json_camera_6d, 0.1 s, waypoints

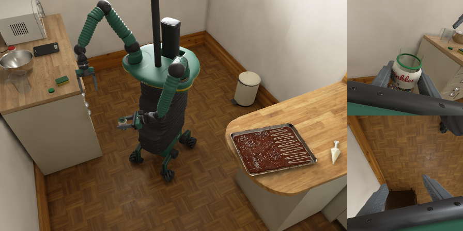R -557 -168 1738, 12 94 33, 87 -26 42, 81. L -335 51 1652, -96 18 23, 2 -74 68, 51. Base. Camera 1383, 0 -68 -73
{"right": {"position": [-0.557, -0.168, 1.738], "rotation": [-0.477, -0.238, 0.846, 0.871, -0.257, 0.419], "gripper": 0.081}, "left": {"position": [-0.335, 0.051, 1.652], "rotation": [-0.289, -0.651, -0.702, 0.019, -0.737, 0.676], "gripper": 0.051}, "base": [0.000, 0.000, 0.000]}

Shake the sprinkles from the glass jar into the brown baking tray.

{"right": {"position": [-0.559, -0.169, 1.739], "rotation": [-0.475, -0.234, 0.848, 0.871, -0.257, 0.418], "gripper": 0.081}, "left": {"position": [-0.336, 0.050, 1.652], "rotation": [-0.297, -0.649, -0.700, 0.014, -0.736, 0.677], "gripper": 0.037}, "base": [-0.032, 0.056, 0.150]}
